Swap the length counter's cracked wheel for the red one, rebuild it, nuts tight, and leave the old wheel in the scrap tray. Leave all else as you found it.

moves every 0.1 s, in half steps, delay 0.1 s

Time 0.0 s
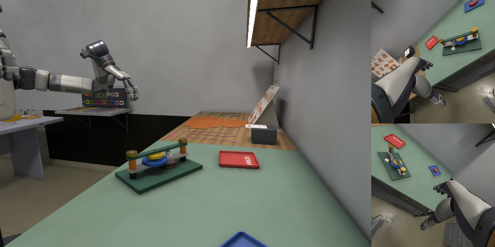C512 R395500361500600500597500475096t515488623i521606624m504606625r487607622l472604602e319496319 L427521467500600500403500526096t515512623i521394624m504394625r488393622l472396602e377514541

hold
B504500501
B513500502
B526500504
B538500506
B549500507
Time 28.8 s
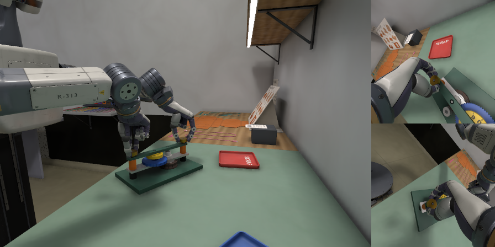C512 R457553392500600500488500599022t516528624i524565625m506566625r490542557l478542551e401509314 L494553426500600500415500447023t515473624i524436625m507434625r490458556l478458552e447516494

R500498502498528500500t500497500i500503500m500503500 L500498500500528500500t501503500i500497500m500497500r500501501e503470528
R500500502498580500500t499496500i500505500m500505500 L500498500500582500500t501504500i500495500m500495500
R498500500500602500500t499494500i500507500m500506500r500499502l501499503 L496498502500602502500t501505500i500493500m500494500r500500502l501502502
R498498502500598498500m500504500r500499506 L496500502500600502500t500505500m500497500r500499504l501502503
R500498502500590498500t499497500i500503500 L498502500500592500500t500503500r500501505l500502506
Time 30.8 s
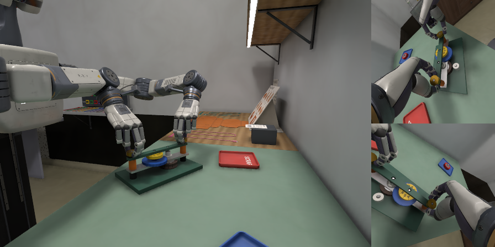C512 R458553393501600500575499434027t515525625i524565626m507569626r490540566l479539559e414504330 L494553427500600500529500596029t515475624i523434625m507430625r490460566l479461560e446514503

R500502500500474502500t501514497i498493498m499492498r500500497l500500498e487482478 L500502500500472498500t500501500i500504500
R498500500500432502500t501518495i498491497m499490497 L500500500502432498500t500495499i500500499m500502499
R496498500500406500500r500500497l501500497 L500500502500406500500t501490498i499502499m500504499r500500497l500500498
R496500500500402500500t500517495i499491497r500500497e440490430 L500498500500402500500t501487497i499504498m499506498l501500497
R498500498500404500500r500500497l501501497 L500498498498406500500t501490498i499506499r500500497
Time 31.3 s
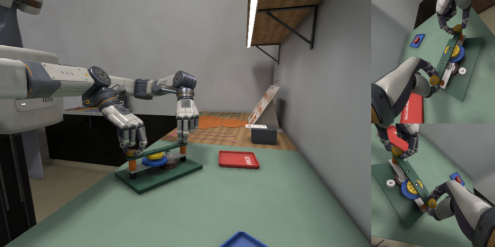C512 R458554393500600500599500483022t516529624i524564625m506567626r490540562l479539556e405501318 L494554427500600501474499597025t515472624i524434625m506431625r490460564l479461558e442514515

R498500498500406500500r500500497 L500498498498406500500t501489498i499507499r500500497l501499497
R498500498502406500500 L502498500500406500500t501487497m500505499r500500497
R498500498502406500500t499516495r500501497l500500498e459492465 L502498498500406500500t501486496i499508497m500506498r500500497l500500498
R500500498502410500500 L502500498500410500500m500507498r500500497l500500498
R500500498502412500500 L502500500500412498500i499509498m500508498l500500498
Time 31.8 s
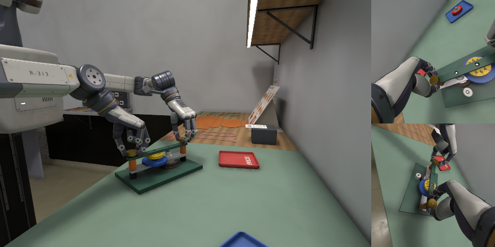C512 R457554393499600499584501554022t516529624i524564625m506567626r490540559l479540553e395500309 L494554426500600500416500555024t515472624i524435625m506432625r490460560l479460555e442511518

R500500498502416500500r499501498l500501498 L504498500500414500500t502485496i498509498r500499497l500499498
R502500498502416500500 L504498500500414500500t501490498i498507499m500506499l500499498
R502500498500414498500e523550521 L502500500500414500500
R502500498500404498500r500502499l500501499 L502500500500406500500r499499499l500499499
R502500498500392500500t499515496i499493498r500501500 L502500500502394500500i499506498m500504498
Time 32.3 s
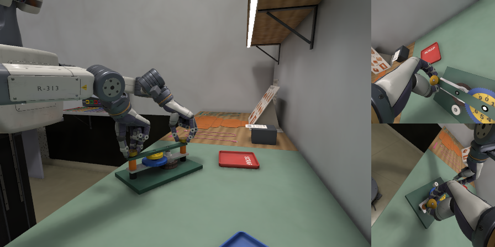C512 R457553392500600500525500597022t516528624i524564625m506567626r490541556l479541551e396504309 L494553426500600499402500482024t515473624i524435625m506432625r490459557l478459552e446512504

R502498500500416500500t499506499i500497500m500496499 L500500502502418500500t500495499i500503499m500502499r500499500
Rt500499500i500501500m500501500r500499500l500499501 L500498502502460500500t501500500i500499500m500499500r501501500l500501500
R500498502498522500500t500498500i500503500m500503500r500499500 L500498502500522500500t501503500i500497500m500498500
R500500502498576500500t499496500i500504500m500505500 L498498500500576500500t501504500i500495500m500496500e496486570
R500500500500600500500t499494500i500508500m500506500r500499502l501499502 L498500502500600500500t500506500i500493500m500495500r500500503l501501502
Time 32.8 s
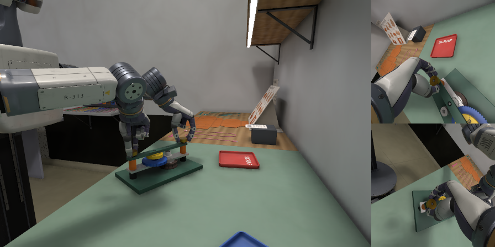C512 R458553392500600499503501600028t516525624i524567625m506569626r490541556l478541552e400509314 L495553426500600500408500461030t515476624i524433625m506430625r491460557l478460551e447512496

R498498502502598500500i499507500m500504500r500499506l501499504 L496500502500598500500t500504500m500497500r499501504l501501505
R500498502502590500500t499497500i499504500r500499505l501499503 L498500500500592500500r499500507
R500500502500588500500i500501500l500499505 L498500500498590500500
R500502502500588500500r500500502 L498500500498590500500l500500502e482496559
R500500502500588500500r500500502l500500503 L498500502498590500500r500500502l500500502e485488546
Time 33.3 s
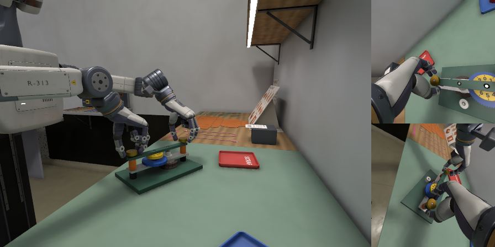C512 R457553392500600500569500572038t515520624i524573626m506573626r490540562l478539557e394505307 L494553426500600500406500533038t515479624i524427625m506427625r490460564l479461556e444512511

R502500502500590500500r500500502l501500502 L500500502500592500500r500500502
R504500500500592500500r500500502 L500500502498592500500l500500502
R504500502500594500500r500500502 L500500500498592500500
R504500502500592500500r500500502 L500500500498590502500
R502500500500592500500t500505500i500494500m501494500 L500500500498592500500t500495500i500505500m500505500
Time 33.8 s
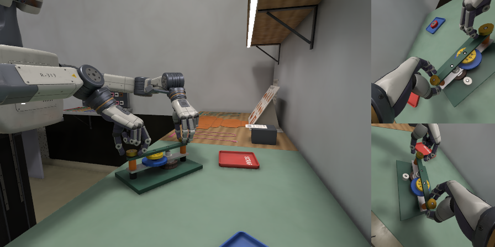C512 R458553393500600500600500501038t515520624i524573626m506573626r490540565l479539559e400505313 L494553427500600501457499590038t515480624i524427625m506427625r490460566l478461559e441511518

R502502498500600500500 L502500502498600500500
R500502500498600502500t500505500i500494500m500494500e562490580 L500502500500600500500t500495500i500505500m500505500e524498423
R500502502498570502500t500504500i500494500m500494500 L500500498500570500500t500496500i500505500m500505500
Rt500504500i500494500m500499499e519484525 L500498500500530498500t500496500i500505500m501500500
Rt500501500i500494500 Lt500501500i500506500m500499500
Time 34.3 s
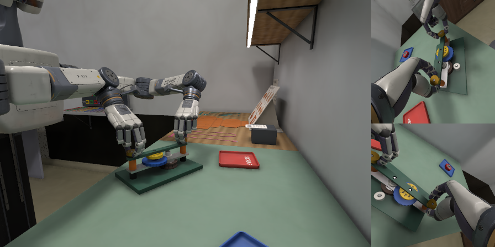C512 R458554393501600500576500435025t515526624i524565626m506567626r490540566l479539559e414505329 L494553427499600500528500596027t515474625i524433626m506433626r490460566l478461559e446513504

Rt500502499i499498499m500496498 L498498500500500500500t500495499i499503499m500503499
R498500500t500509498i499495498m499492498r500501499l500501499 L500500500t501488497i499505498m500507498r500500497l501500498
Rt501515496i498492497m499489497r500500497l500500497 L502502500500500500500t501489497i499503498m500506498
Rt501517495i498491497m499489497l501500497 L500500500t501489497r500500497l501499497
R498500500500482500500r500500497l501500497e492486486 L500500500500480500500t501487497i499506499m499506498r500500497
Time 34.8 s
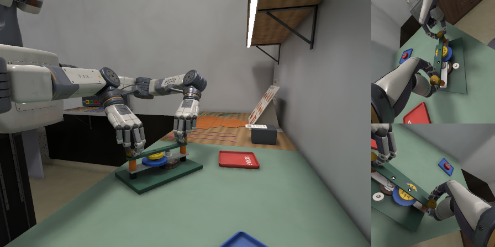C512 R458553393500600500575500434023t515528624i524564625m506567626r490540564l479539558e414504330 L494553427500600500529500596024t516473624i524435625m507433625r490460563l479461557e446513504

R498500500500442500500r500500497l501501497e471472457 L500500500500440500500m499507498l500500498
R496498500500410502500i499491497r500500497 L500500500502410498500t500486496i499507498r500500497l500500498
R496498500500402502500r500500497l500500498 L500500500500402498500t500485496m500508498r500500497l500500498
R498500500500404500500t499515496r500500497l500500498e438496432 L502500498498406500500t501484495i499508497m500509497l500499498
R498500500502406500500 L500500500498408500500r500499497l500499498
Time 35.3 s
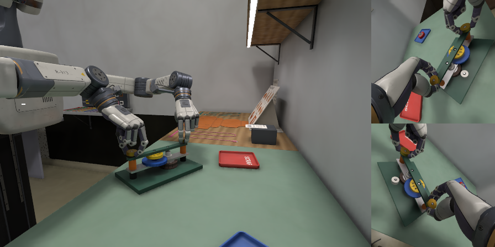C512 R458553393500600499600500496022t517528624i524564625m506566626r491540559l479540553e403501316 L494553426500600500462500593023t516472624i524436625m506433625r490460559l479460554e442511518

R498500498502408500500 L500500500500408500500l500499498
R498500498502408500500r499501499l500501499 L502500498500406500500l500499498
R498500498500410500500 L502500498500410500500
R498500498500414500500e484494486 L502500500500414500500i498507498r500499499
R500500498502414500500t498515496r500501499l500501499 L502500500500414500500
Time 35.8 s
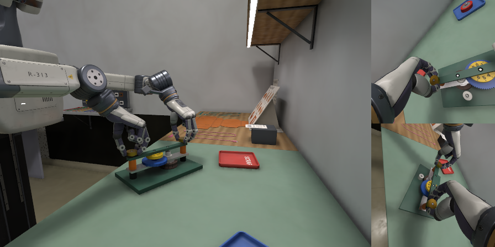C512 R457553393500600499578501562022t516528624i524563625m506566626r490541557l479541552e395500308 L494553426500600500411500546023t516472624i524436625m506433625r490459557l478458551e442509517

R500500498502414500500 L502500500500414500500
R500500498502414500500e518546517 L502500500500414500500t500484496r499498499
R502500498500410500500r500502499e533556531 L502500500500408500500
R502500496500396502500 L502500500500396500500
R502498498500404502500t499509498i499496499m500495498r500501500 L502500500500406500500t500491498i499504499m500505499
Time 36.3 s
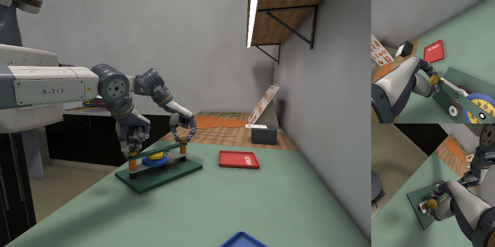C512 R457553392501600499513501599022t515528624i524563625m506566626r490542556l478541551e397506311 L494553426500600500405500470023t515472624i524436625m506433625r490457556l478458551e447510502

R502498500502444502500t500501500i500499500m500499500r500499500 L500498502502446502500t500499500i500501500m500501500r500501500
R502498500500502500500t500498500i500502500m500502500 L500498502502504502500t501502500i500498500m500498500
R500498500500564500500t499496500i500504500m500504500r500499500 L498498500500564500500t501503500i500496500m500496500e496488560
R500498500500598500500t499493500i500508500m500507500r500499502l500499501 L498500500500596500500t500505500i500493500m500494500r500500502l500501501
R498498502500600500500t499495500i499508500m500506499r500499504l500499504 L496500502500600500500t500505500r500501504l501502503
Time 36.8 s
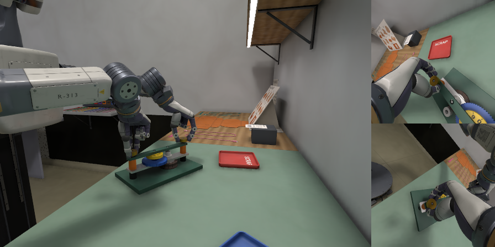C512 R457553392500600500516500599031t516523624i524568625m506570626r490541557l478541551e398508312 L494553426500600500404500473031t516476625i524432625m506429626r490458556l478458551e447510499

R500500502500592500500l500499503 L498500502498596500500m500498500r501503505l501503504
R500502502502588500500i500502500m501500500r500499506l501499505 L500500500498592500500t500502500r500501506l501501505e480498575
R500500502502588500500l500500503 L498500500498590500500i500499500
R500500502500590500500i500499500r500500504l500500503 L498500500498590500500r500499503l500500503e483492550
R502500502500592500500r500500502l500500502 L498500502498592500500r500500502
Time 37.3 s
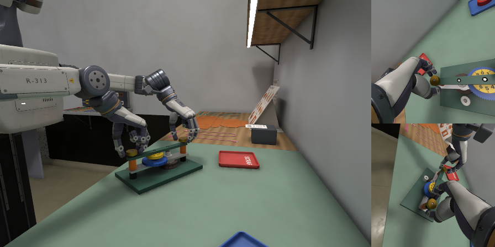C512 R457553392500600500576500564038t515520624i524574625m506573626r490540564l478540557e393504307 L494553426500600501410499543038t515480625i524428625m506427626r490459563l479461557e443510514

R504500502500590500500t500501500r500500502 L500500502498590500500t500499500r500500502l500500502e491496524
R504500502500592500500 L502500502498592500500
R502500500500594500500l501500501 L502498500498592500500r500500501
R502500500500592500500t500504500i500496500m500495500l501499501 L500500500498592500500t500496500i500503500m500504500
R502502500500598500500t500505500i500495500m500494500 L500500500498598500500t499495500i500504500m500506500
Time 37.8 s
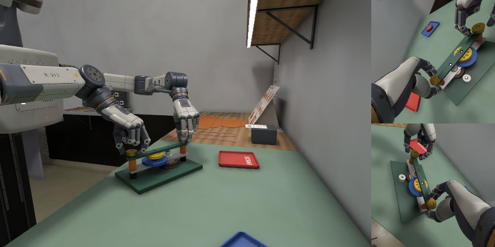C512 R458553393500600501598500482036t515522624i524572625m507572626r490540566l479540559e405506317 L494553427500600501475499597036t516478625i524428625m506428626r490460566l478461559e442511516

R502502502498604502500t500505500i500495500m500494500e566496580 L502500502498604500500t499495500i500504500
R500502502498582502500t500505500i500495500m500494499e552484569 L500500500498582500500t500495500i500504500m500506500
R500500500498542500500t500504500i500495500m500499499 L498500500498544498500t500495500i500504500m500501499
Rt500499500i500495500 L498498500500512498500t500500499i500504500
R498500500498502502500i500495500 Lt499500499i500505500
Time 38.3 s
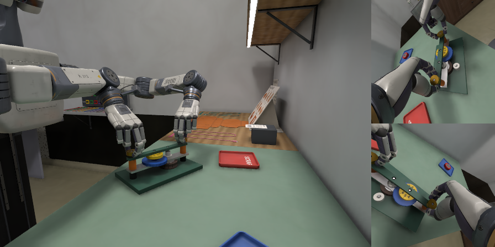C512 R458553393501600500575500434025t515526625i524565626m507568626r490540566l479539559e414505329 L494553427500600499529501596026t515473625i524433625m506432626r490460566l478461559e446512504

Rt500506499i500497499m499495499 Lt500494499i500501500m500504499
Rt501513497i499494498m499492498r500500498l500501498 Lt501486497i499502499m500507498r500500498l501500498
R498500500t501519495i498492497m499490497r500500497l500500497 Lt501484497i499503499r500500497
Lt501485496i499505498m500507498l501500497
R498500500500474500500i498491497m500490496r500500497l501500498e487480478 L500500498500474500500r500500497
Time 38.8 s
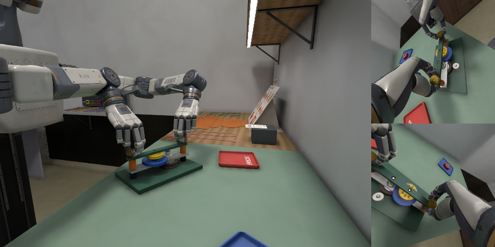C512 R458553393500600500575500434023t515528624i524564625m506567626r490540564l479539557e414505330 L494553427500600500529500596023t515472624i524435625m506433625r490460563l479461558e446512504

R498500500502432500500r500500497l501501498 L500500498502432500500r500500497l501500498
R496498498502406500500l501501498e444476426 L500500498500404500500t501484495i499506498m499508497l500500498
R496498498500404500500m500490497r500500497l500500498 L500500498500404498500r500500497l500500498e482478565
R498500498500408500500 L500500498498410500500t501483495m500509497l500500498
R498500498500408500500t499516495r500500497l500500498 L502500498498410500500r500499497l500499498e493480524
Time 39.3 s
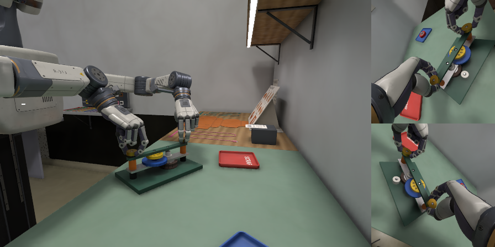C512 R458553393500600499600500498022t516528624i523564625m506567625r491540560l479540554e403500315 L494553427500600501461500592023t516472624i524435625m506433625r490460559l479461554e442509518

R498500498502408500500 L502500498500408500500l500499498
R498500498502410500500 L502500498500408500500
R498500498502412500500r499501499l500501499 L502500498500410500500r499499499l500499499
R500500498502414500500 L502500500500412500500
R500500498500414500500 L502500500500412500500
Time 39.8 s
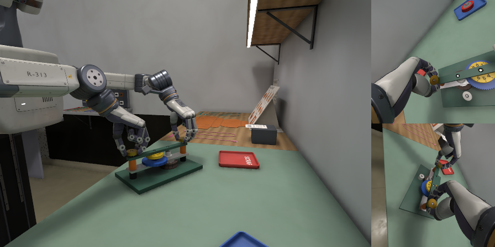C512 R457553393500600499572500569022t516528624i523564625m506567626r490540557l479541552e394500307 L494553426500600500407500538023t516472624i524435625m507433625r490458557l478459552e443507515

R500500498500416500500m500490496r500502499l500501499 L502500500500414500500r500499499l500499499
R502500498500414500500e520536517 L502500500500414500500
R502500498500406502500e535552533 L504500500500408500500
R502500498500394502500 L504500500500396500500
R502498498502410500500t499509498i500496499m500495498 L502500500500410500500t501491498i499503500m499505499e510500416
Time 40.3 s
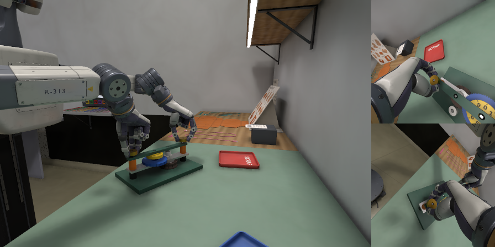C512 R457553392500600499510501599022t516528624i523564625m506566625r490542556l478542551e398507311 L494553426500600499405500468023t516472624i524435625m507433625r490458556l478458551e447508501

R502498500502452500500t500499500i500500501m500499500 L502498500502450502500t500499500i500499500m500499500
R500498500500510500500t500498500i500502500m500502500 L500498502502508502500t501502500i500497500m500498500
R500498502498566500500t499496500i499504500m500504500 L500500502500568500500t501504500i500495500m501496500
R500500502498598498500t499494500i500508499m500507500r500499502l500499501 L498500502498600500500t500506500i500494500m500494500r500501502l500501501
R500498502500600498500i500508500m500506500r500497503l501497503e453472457 L496500502500600500500t499506500m500496500r500503503l501503503e485496592
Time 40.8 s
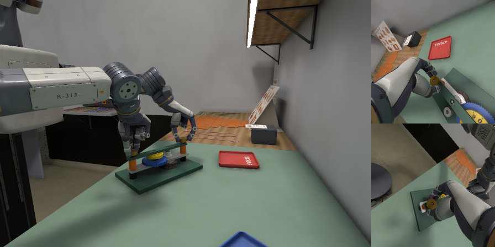C512 R458553392499600500508500600029t516525624i523568626m506570626r490542556l478542551e401509314 L495553426500600500406500466031t516476625i524432625m507430625r490458556l478458551e448508495

R498500502502592500500t499497500i500505500m500503500r500499506l500498505 L496500500500594500500r500502506l501502506
R500500502502588500500i500501500m500499500r500499504l500499503 L498502500500592500500t499501500r500501504l500500504
R500500502500588500500r500499503l500500502e490494492 L498502500498590502500i500499501r500500503l500500503e482496563
R500500502500590500500m500499500r500500502l501500502 L498500500498590502500t500499500r500500502l500500502e483488550
R502500502500590500500r500500502 L500498502498590500500r500500502
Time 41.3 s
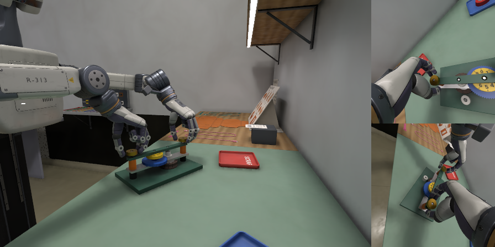C512 R457553392500600500577500563038t515521624i524573625m506573626r490539562l478539556e394504307 L494553426500600501410499544038t515480625i524427625m507427625r490460562l478460556e443507514

R502500500500590500500r500500502 L500500500498590500500r500500502l500500502
R504500502500588500500r500500502l500500502 L502500500496588500500r500500502
R504500502500588500500 L502500500498588500500r500500502l501500501
R502500502500588500500t500503500i500498500m500497500r500501502l500500502e558506560 L500500502498588500500t500497500i500504500m500502500r500500502l501501501
R502502500500594500500t500505500i500495500m500494500 L500500500500594500500t500494500i500506500m500505500
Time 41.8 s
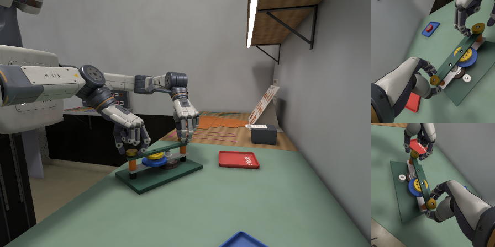C512 R458553393500600501600500491038t515521624i524573625m506573626r490540565l479539559e402506315 L494553427500600501467499594038t515480625i524427626m507427625r490460565l478460559e442509518

R502502500498602502500t500505500e564494580 L500500502500602500500i500507500e520526425
R502502500498584502500t500505500i500495500m500494500e552480567 L500500500498584500500t500495500i500507500m500505500
R500500500498544500500t500504500i500495500m500499499 L500502500498546500500t500495500i500507500m500505500
R498500500498514500500t500501500i500495500m500500499 Lt499500500i500502500m500505500
Rt500499500i500495500 Lt499495498i499504498m500501499
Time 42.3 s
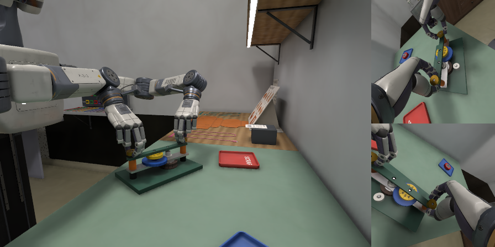C512 R458553393501600500575499434026t515526625i524566626m506569626r490540566l479539559e414504330 L494553427500600500529500596025t516474625i524435627m507433626r490460566l479461560e446513504

Rt500504499i500499499m500496499 Lt500488497i498507498m499504498r500499498l500499498
R498500500500492502500t501511497i499496498m500493498r500500498l500500498e496490492 L502500502500492500500t501486497i499507498r500500497l501500497
R498500500500458502500t501517496i499493498m500491498r500500497e479474467 L500498500500458500500t500487497m500505498
R498500500500420500500t501512497i499494499m500493498l501500497 L500498500502418500500t500485496i499509497m500507498r500500497l501500497
R498498498500402500500t500512497i499493499m499492498r500500497 L500498498500402498500t501484495i498510497m500508497r500500497
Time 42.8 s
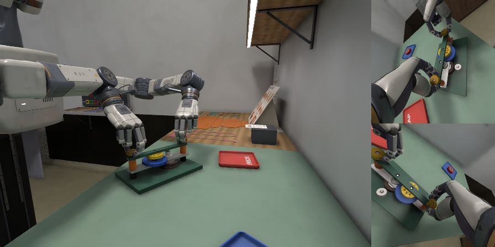C512 R458553393500600500586500449023t516528624i524565625m506567625r490540564l479539558e413502327 L494553427500600500511500599023t515473624i525436626m506433625r490460563l479461557e445513507

R498500498500402500500t500514496i499493498m499492497r500500497l501501497e436492428 L502498498500404498500t502483495l500500498e484478554
R498500500500406500500t499516495i499492497m500491496 L502500498498406500500r500500497l500500498
R498500498502408500500m500491497r500500497l500500498 L502500500498408500500l500500498e494490516
R498500498502408500500r500500497l500500498 L502498500500408500500
R500500498502410500500t499515496l500500498 L502498500500410500500r500499498l500499498
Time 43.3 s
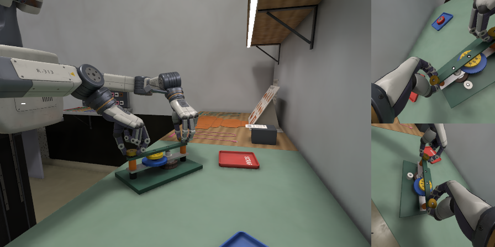C512 R457553393499600500596501529022t516529624i524564625m506567625r491540560l479540554e399500311 L494553426500600500434500575023t515472624i524436626m506434625r490460559l479461553e441510519

R500500498502412500500r500501497l500501498 L502498500500412498500
R500498498502414500500 L502498500500412498500
R500500498502414500500 L502498500500412500500t503483495r500499499l500499499e518494445
R502500498500416500500i498493498r499501499l500501499 L502498500500414500500
R502500500500414500500e527552525 L502498500500414500500
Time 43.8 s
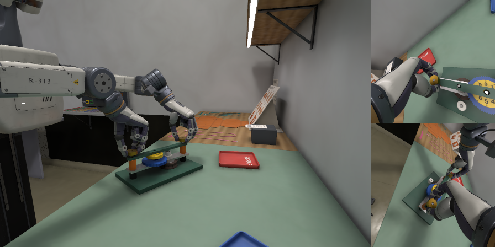C512 R457553392499600500549500587022t516529624i524564625m506567625r491541557l479541552e394501308 L494553426500600500400500508023t515472624i524436626m506434625r490459557l478459551e444510510

R502500500500400500500 L502500500500402502500t502483495r499499499l500499499
R502500498502396500500t499512497i499495499m500493498r500501499 L502498500502398502500t501487497i498507498m500506498
R502498500502428500500t499504499i500498500m500498499r501500500 L500498500502430500500t501496499i499502499m500502499r500499500l501500500
R502498502500478500500t500499500i500501500m500501500 L500498502502478500500t501501500i500499500m500499500r501501501l500501501
R500498502498540500500t499497500i500503500m500504500r500499500 L498498502500540500500t501503500i501496500m500497500e499488538
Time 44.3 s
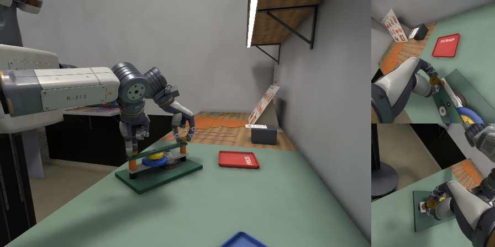C512 R457553392500600501480499598023t517528624i524565625m506567625r490542556l478542551e403510317 L495553426500600500419500441024t514473624i524436626m506433625r490458556l478458551e448512490

R500500502498586500500t499495500i500505500m500506500 L498498502500588500500t500505500i500495500m500495500
R498500500500602500500t499494500i500507500m500506500r499499504l500500503e449476451 L496500502500602500500t500506500i500491500m500493500r500501502l500500501
R498498502500594500500i500507500m500503500l500499503 L496500502500596500500t499506500i499494500m500497500r499501506l501502505
R500498502500588500500t499498500i500503500r499502505l501498506 L498502500498592500500t500502500m500499500
R500502502500588500500r500500505 L498502500498590502500l500501503
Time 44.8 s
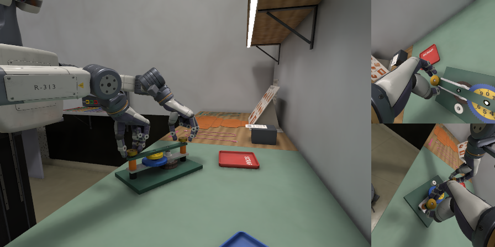C512 R457553392499600499555501584038t516521625i524574625m506573625r490541561l478540555e394505308 L494553426500600501401500515039t515481624i524427626m506427625r490460562l479461555e445510510

R502500502502588498500r500499505l500500503e498498498 L498502500498588500500t500498500r500500502l500500502
R502500502500590500500m501499500l500500502 L498500500500590500500r500500502e485490544
R502500502500592500500r500500502l500500502 L500500502500592500500r500500502l501500502
R502498502500594500500r500500501 L502498502498592500500r500500502
R502502500500594500500 L500504502498592500500l500500502
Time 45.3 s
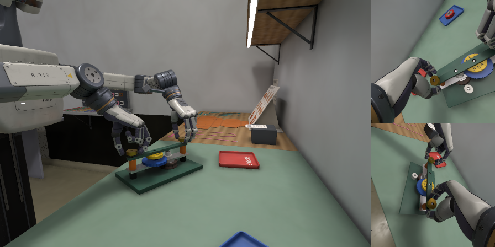C512 R457553393500600500596500529037t515521624i524573625m507573625r490540566l479540559e396504309 L494553426500600501434499575037t515479624i524427626m506427625r490460565l479461558e442509518

R504502500500592500500l500499501 L500502502498592500500
R504502500498596500500t500505500i500496500m500495500e564504568 L502500500498596500500t500495500i500506500m500505500l500500501
R502500500498600502500 L502500500500602500500
R500500500498594502500t500505500i500496500m500495500e558488574 L500500500498596500500t500495500i500506500m500505500
R500502500498558502500t500505500i500496500m500495500 L498500500498558500500t500496500i500506500m500505500
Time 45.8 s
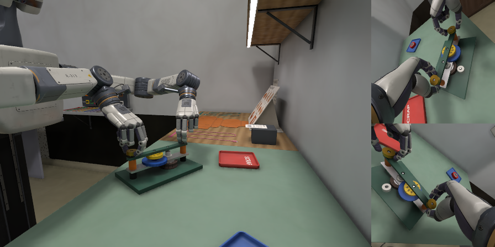C512 R458553393500600501586500448029t515525624i524570625m507569626r490540566l478539560e410506324 L494553427500600500512500599029t515475624i524432626m506431625r490460566l479461559e444513510

R500500500498524500500t500504500i500496500m500499500e515486520 Lt500496500i500506500m500505500
Rt500499500i500496500 L498498500t499499500i500502500m500501500
Ri500496500 Lt500492498i499504498m500503498r500499499l500500499
Rt500505499i499499500m499495499l501500499 Lt501485496i499506497m500506497r500500497l501500497
R498500500500470502500t501512498i499496499m499493498r500500498l501501498e485482476 L502500500502470500500t501481494i499508497m500508497
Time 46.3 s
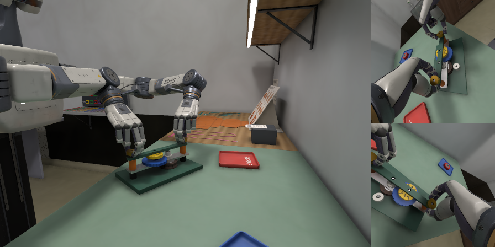C512 R458553393500600500575500434027t515525625i524565626m507569626r490540566l478539560e414504330 L494553427500600500529500596025t516474625i524435626m506434625r490460565l478461559e446513504

R498500500500428500500r500500497l501500497 L500500500502430500500t501483495r500500497
R496498498500404500500t501512497i499494498m500492497r500500497l501500497e444478426 L500498500500404498500t501483495i499509498m499509497r500500497l501500498e480486577
R498498498500404500500t499513496m500492497r500500497l501500497 L500498498498404498500l501500498
R500500498500408500500t499515495i499492497m500490496r500500497 L502498498498408500500r500500497l500500498
R500498498502410500500t498516495r500500497l500500498e442496446 L502498498500410500500r500500497l500500498e493484522
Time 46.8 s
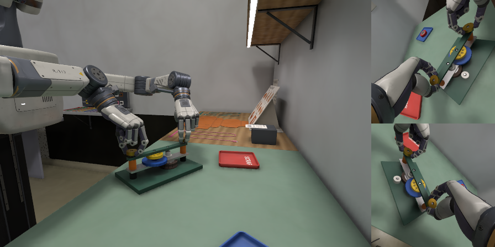C512 R458553393499600499600501492023t517529624i523565625m506567626r490540562l479539556e405500318 L494553427500600500466500594023t515472624i524436625m506434625r490460561l480461555e442510516

R498498498502408500500r500500497l500500498 L502500498500408500500
R498500498502408500500i499493498l500500498 L502500500500408500500r500499497l500499498
R500500498502412500500t498516495r500501497l500501498 L502498500500412500500
R500498498502414500500 L502498500500412500500
R500498498502414498500 L502500500500412500500
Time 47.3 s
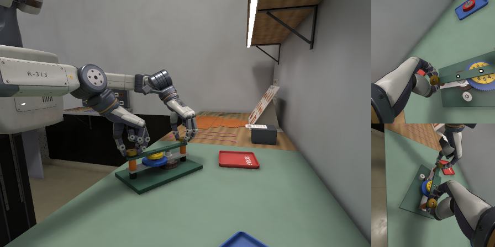C512 R457553392499600499577501564022t516529624i524565625m506567625r490540558l479540553e394500308 L494553426500600500410500543023t515473624i524436625m506434625r490459557l479460552e443508516

R502498498502414498500r500501499l500501499 L502500500500414500500t502483495r499499499l500499499
R502498500502416500500e525538521 L502498500500416500500
R502498500500406500500e537550535 L502500500500406500500e518498415
R502498500500394500500t498515496m500491497l500501499 L502500500502394500500t502484495m500508497r500499500
R502498500500412500500t499507498i500497499m500496498 L500498500502412500500t501492498i499504499m500504499
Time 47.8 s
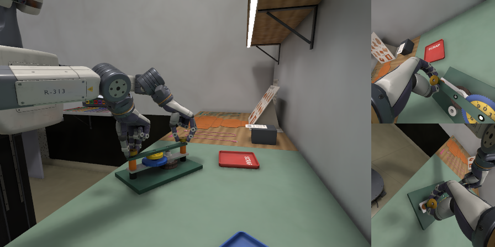C512 R457553392500600499509500600022t516529624i524564625m506567625r490541557l478541552e398507311 L494553426500600499406500466023t515473624i524436625m506434625r490459556l478459551e447509501

R502496500500454502500t500499500i500501500m500501500l500499500 L500498500500456500500t501500500i500499500m500499500r500501500
R500496502500516500500t500498500i500503500m500503500l500499501 L498498502500518500500t500502500i500497500m500498500r500501500
R500498502500572500500t499496500i500504500m500504500 L498498502500572500500t500504500i500495500m500496500e494488570
R498500502500598500500t499494500i500507500m500505500r500499502l500500502 L498498502500600500500t500506500i500491500m500493500r500500502l500501501
R498498502500598500500i500507501r500499504l500500503e457468459 L496500502500598500500t499506500i500493500m500495500r500501503l500501503
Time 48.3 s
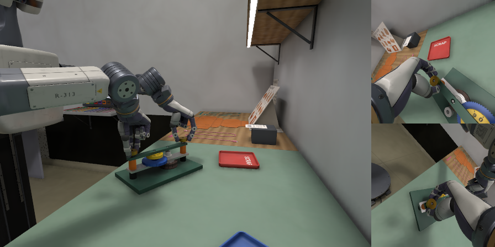C512 R458553392500600500511500599030t516525624i524569625m506570625r490541557l478541552e400509314 L495553426500600500405500468030t515477624i524433625m506431625r490459557l478459551e448508496

R500498504500592500500i500504501r500499503l501499503 L498502502500594500500t500503500m500498500r500499505
R502500502502588500500i500501500r500500506l501498504e482482485 L500502500500590500500t500501500r500500506l501501506
R500502502502588500500i500499500 L500500500500590502500t500499500i499500500
R500500500500588500500l501499503 L498500500498590502500r500501504e483490548
R502500500500590500500r500500502e520506515 L498500500498590500500r500500502l500500502
